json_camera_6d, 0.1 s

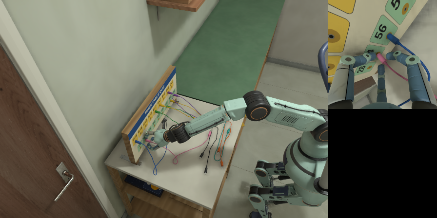R -76 172 1355, -63 24 74, 64 69 32, 29, tips 0 -25 144, 19 8 143, -20 8 144. Base. Camera 1198, -6 -68 -73
{"arm": {"position": [-0.076, 0.172, 1.355], "rotation": [0.438, -0.680, 0.588, 0.644, 0.694, 0.323], "gripper": 0.029, "thumb": [0.000, -0.025, 0.144], "index": [0.019, 0.008, 0.143], "middle": [-0.020, 0.008, 0.144]}, "base": [0.000, 0.000, 0.000]}

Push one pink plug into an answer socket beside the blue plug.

{"arm": {"position": [-0.070, 0.176, 1.351], "rotation": [0.438, -0.680, 0.587, 0.640, 0.695, 0.328], "gripper": 0.029, "thumb": [0.000, -0.024, 0.146], "index": [0.019, 0.008, 0.143], "middle": [-0.019, 0.008, 0.144]}, "base": [0.000, 0.000, 0.000]}
